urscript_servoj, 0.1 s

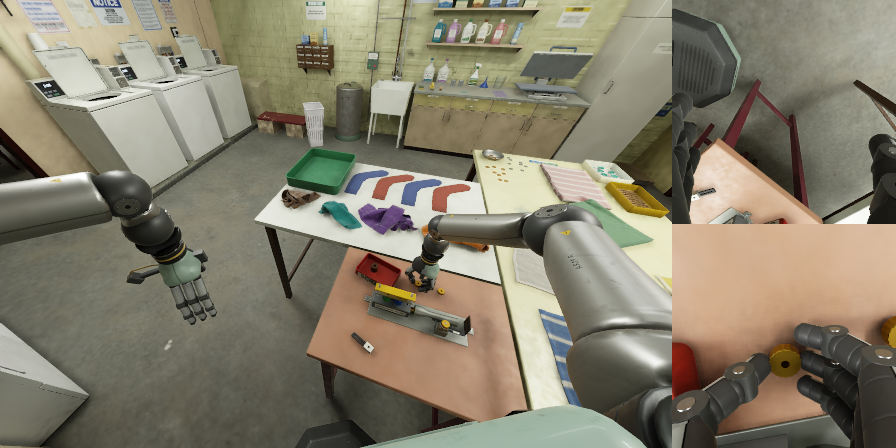R joints 81 41 -127 65 -47 10 -111, 563 -410 884, 0 0 -100, -63 -78 0, 19, tips 0 -18 144, 23 16 146, 0 19 147, -23 16 146. L joints 112 50 -119 111 -73 8 -17, 497 283 1133, 1 0 -100, 97 26 1, 126, tips 0 76 145, 23 -74 147, 0 -74 147, -23 -74 147. Torso joints 925. Base. Camera 138 -14 1657, 72 -12 -69, -16 -99 0
servoj([1.4110, 0.7160, -2.2214, 1.1306, -0.8254, 0.1816, -1.9378]) # right
rq_move(216) # right
set_thumb([0.000, -0.018, 0.144]) # right
set_index([0.023, 0.016, 0.146]) # right
set_middle([0.000, 0.019, 0.147]) # right
set_ring([-0.023, 0.016, 0.146]) # right
servoj([1.9511, 0.8789, -2.0778, 1.9337, -1.2814, 0.1431, -0.2952]) # left
rq_move(0) # left
set_thumb([0.000, 0.076, 0.145]) # left
set_index([0.023, -0.074, 0.147]) # left
set_middle([0.000, -0.074, 0.147]) # left
set_ring([-0.023, -0.074, 0.147]) # left
set_torso([0.925])
set_base([0.000, 0.000, 0.0000])

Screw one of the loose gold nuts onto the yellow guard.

servoj([1.4419, 0.7356, -2.2186, 1.1675, -0.8491, 0.1745, -1.9347]) # right
rq_move(246) # right
set_thumb([0.000, -0.014, 0.143]) # right
set_index([0.023, 0.015, 0.146]) # right
set_middle([0.000, 0.013, 0.145]) # right
set_ring([-0.023, 0.015, 0.146]) # right
set_base([0.000, 0.000, -0.0002])
